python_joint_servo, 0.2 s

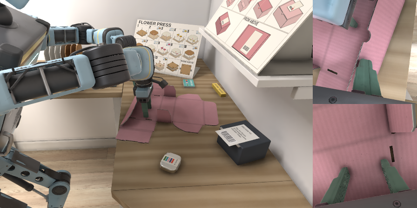R joints 126 -10 -115 66 102 -70 94, 528 89 15, 10 -4 -99, -36 -93 0, 56. L joints 102 56 -77 113 84 -69 -53, 506 206 56, 19 -34 -92, -93 25 -28, 0. Torso joints 383. Base. Camera 401 -663 517, 18 83 -53, 98 -21 2
right.servo_j([2.199, -0.171, -2.012, 1.157, 1.782, -1.215, 1.649])
right.gripper.move(0.056)
left.servo_j([1.773, 0.983, -1.343, 1.965, 1.458, -1.212, -0.919])
left.gripper.move(0.000)
torso.move(0.383)
base.move(0.000, 0.000, 0.000)

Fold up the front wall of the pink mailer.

right.servo_j([2.161, -0.187, -2.036, 1.135, 1.769, -1.197, 1.637])
left.servo_j([1.845, 1.039, -1.316, 1.966, 1.561, -1.274, -0.875])
